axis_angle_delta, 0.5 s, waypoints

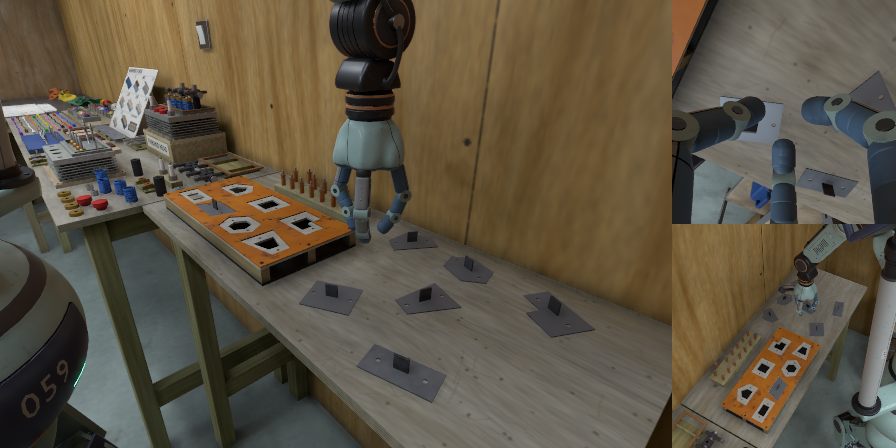R 397 200 58, 0 0 -100, 70 -71 0, 29, tips 0 -23 146, 20 11 146, -19 11 147. Base. Camera 343 -292 289, 2 91 -42, 100 -3 -2

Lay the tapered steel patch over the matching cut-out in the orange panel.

position: 7.3 -5.8 -3.1; rotation: 0.00 -0.01 -1.00 23.8; gripper: 2.9; thumb: 0.0 0.0 0.0; index: -0.1 0.0 0.0; middle: 0.0 0.0 0.0
